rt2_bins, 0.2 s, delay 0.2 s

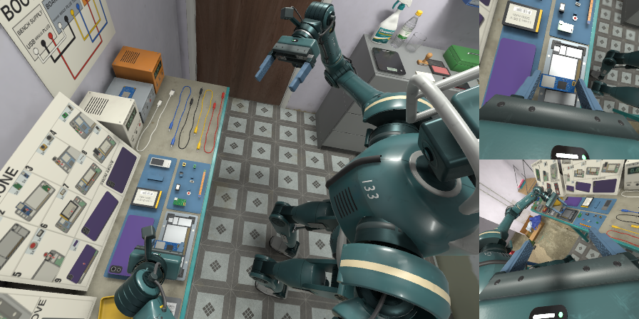R 396 -154 338, 17 86 -48, 82 -39 -41, 110. L 487 283 54, 16 -55 -82, -96 -28 -1, 69. Base. Camera 339 368 750, 10 -52 -85, -91 -39 14

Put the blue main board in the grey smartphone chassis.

0 128 128 128 128 128 128 0 125 132 121 130 130 130 101 128 128 128
